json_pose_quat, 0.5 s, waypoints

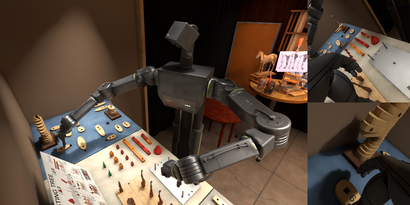R 518 -632 59, 22 1 -98, -2 -100 -2, 65, tips 12 0 104, 20 78 105, 6 78 106, -8 34 56, -18 33 50. L 476 127 202, -1 1 -100, 50 87 0, 55, tips 13 -5 104, 20 -73 105, 5 -73 105, -8 -34 55, -18 -33 50. Base. Camera 854 269 789, -74 -44 -51, -50 86 -2
{"right": {"position": [0.518, -0.632, 0.059], "rotation": [0.007, -0.994, 0.013, -0.111], "gripper": 0.065, "thumb": [0.012, 0.000, 0.104], "index": [0.020, 0.078, 0.105], "middle": [0.006, 0.078, 0.106], "ring": [-0.008, 0.034, 0.056], "little": [-0.018, 0.033, 0.050]}, "left": {"position": [0.476, 0.127, 0.202], "rotation": [0.003, -0.260, -0.966, -0.002], "gripper": 0.055, "thumb": [0.013, -0.005, 0.104], "index": [0.020, -0.073, 0.105], "middle": [0.005, -0.073, 0.105], "ring": [-0.008, -0.034, 0.055], "little": [-0.018, -0.033, 0.050]}, "base": [0.000, 0.000, 0.000]}

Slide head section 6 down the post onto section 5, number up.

{"right": {"position": [0.518, -0.635, 0.029], "rotation": [-0.002, -0.994, 0.022, -0.110], "little": [-0.017, 0.033, 0.050]}, "left": {"position": [0.476, 0.128, 0.202], "rotation": [0.004, -0.260, -0.966, -0.001], "gripper": 0.056, "index": [0.020, -0.072, 0.105]}}
